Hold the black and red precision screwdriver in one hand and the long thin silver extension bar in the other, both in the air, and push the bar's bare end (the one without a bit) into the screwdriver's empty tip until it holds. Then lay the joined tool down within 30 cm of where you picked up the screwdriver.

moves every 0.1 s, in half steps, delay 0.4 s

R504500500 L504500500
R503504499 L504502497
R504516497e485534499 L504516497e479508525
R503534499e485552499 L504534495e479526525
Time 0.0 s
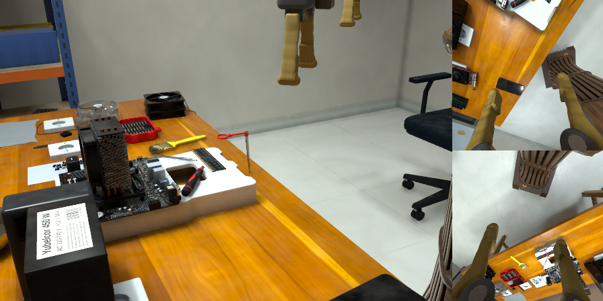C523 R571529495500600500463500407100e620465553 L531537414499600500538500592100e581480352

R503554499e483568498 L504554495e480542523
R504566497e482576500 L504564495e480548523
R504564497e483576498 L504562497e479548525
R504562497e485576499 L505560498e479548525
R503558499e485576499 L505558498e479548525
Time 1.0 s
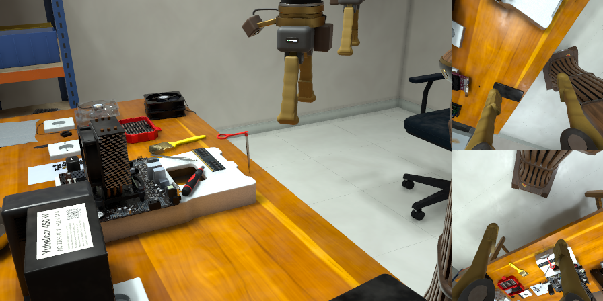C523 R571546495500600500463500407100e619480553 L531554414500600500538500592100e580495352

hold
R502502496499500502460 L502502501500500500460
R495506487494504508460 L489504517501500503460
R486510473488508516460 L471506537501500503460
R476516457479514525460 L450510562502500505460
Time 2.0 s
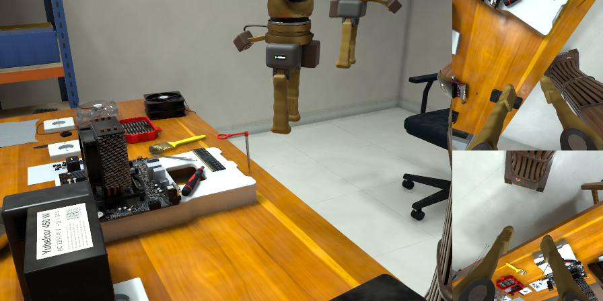C523 R568551490489599492458488410035e620485554 L524558421498600500538500592032e575495360

R444530410451530554500 L408522616505500509500
R451530414453528551500e459522460 L414522609505500509500
R453530415454526549500e434566475 L415520606505500509500
R453532413453526551500 L413520607505500509500
R448532410451528554500 L414526607505500509500
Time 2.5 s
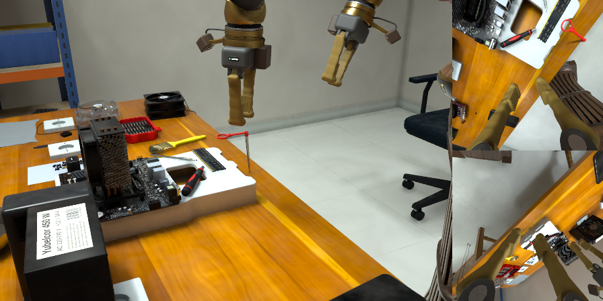C523 R556558475454585472451450428024e619484550 L506562442494600502538501593031e562494384

R444528409448530557500 L415538606504498511500
R444526409447532559500 L428556594504500511500
R445524411447532559500 L446578574505500509500
R450524416451532556500 L468592551
R455522423455530552500 L487598527
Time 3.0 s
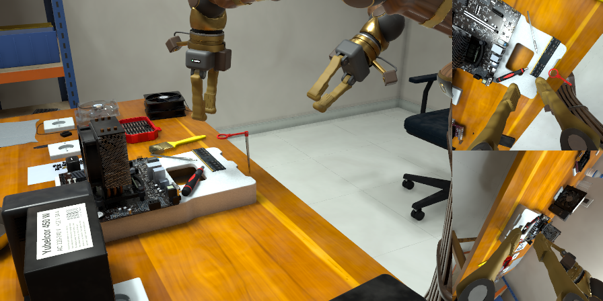C523 R545564460425556463462419455024e604501545 L488567463490599504538500593031e554502409

R463518433460526545500 L500590509
R471516446467522540500 L507578499
R480512459476516531500 L510558494
L512536494
R495502487492504512500 L512516493
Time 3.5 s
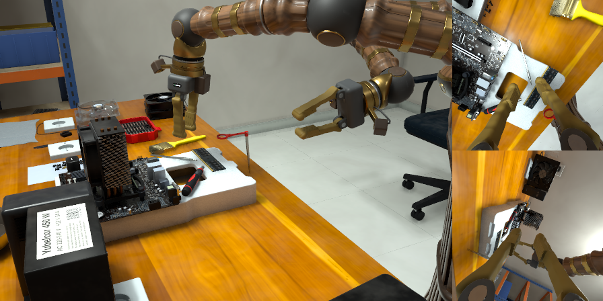C523 R535569444406516469487402488024e593532529 L480583474487599506538500593031e551517426

hold
hold
hold
hold
hold
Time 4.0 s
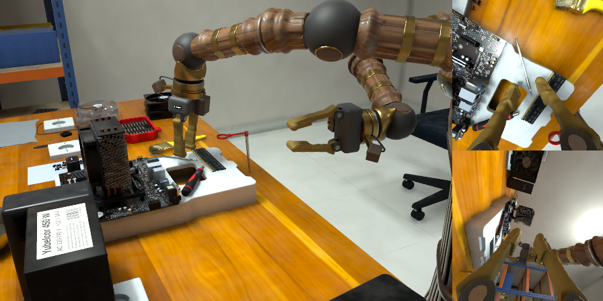C523 R532571439403500475500400500024e593541521 L479591474487599506538500593031e551521426

L514496494499500502500
R505498498 L515494492
hold
hold
hold
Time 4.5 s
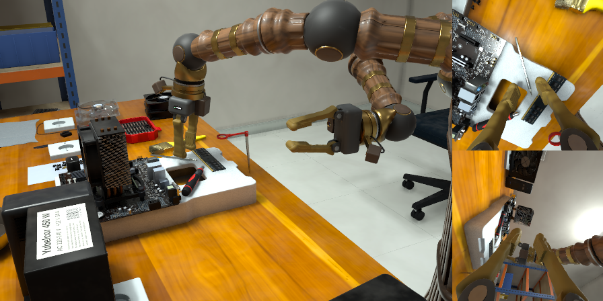C523 R532571439403500475500400500024e593542521 L479591474487599506538500593031e551521426

hold
L514498494499500502489
L512502494
L511508496501498503500
L508510497
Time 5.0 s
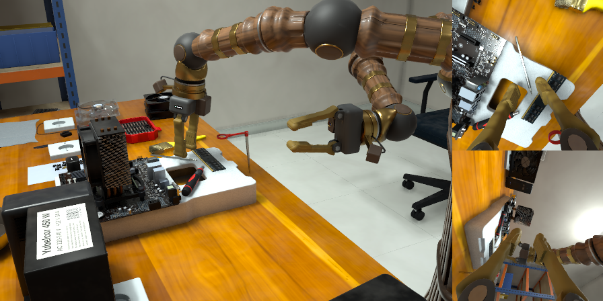C523 R532571439403500475500400500024e593542521 L479591474486599506538500593031e551520426

L508512497
L509512495
L512512494
L514512494499500502500
L514512494
